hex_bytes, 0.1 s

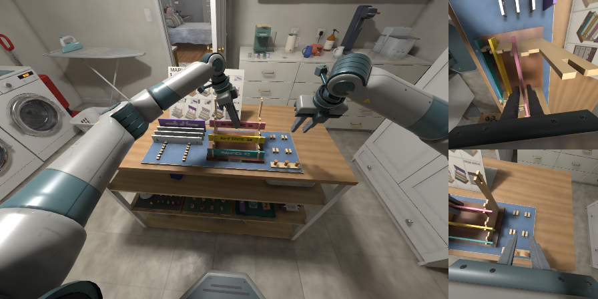R 287 365 475, 4 90 43, 100 0 -8, 32. L 58 413 574, 38 93 -4, 8 1 100, 20. Base. Head 4 45. Camera 1391, 0 71 70, 100 0 0

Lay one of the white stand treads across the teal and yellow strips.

800800800800800800C0980B7FE7FA800800800D86800800800800800
